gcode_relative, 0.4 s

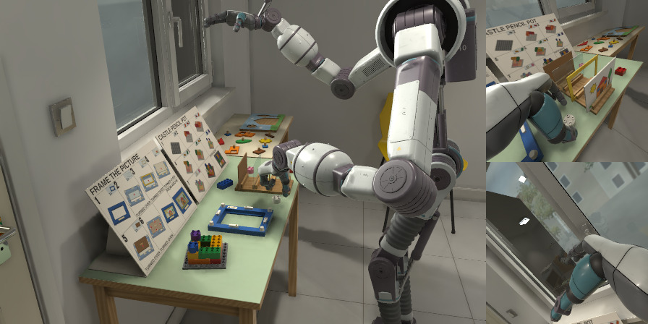R 823 -78 1348, 7 97 -21, 98 -3 19, 119, tips 21 -14 152, 30 130 154, 6 130 155. L 445 226 795, -5 -32 -95, -97 25 -4, 38, tips 21 -18 153, 21 -98 155, 9 -54 93. Camera -133 1556 1510, 44 -81 -38, -89 -46 -3

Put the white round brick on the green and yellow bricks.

T1 G91 G1 X0.0 Y-0.2 Z0.0
T2 G91 G1 X-0.3 Y-0.8 Z-1.1 A0.0 B0.0 C0.0 S38.1
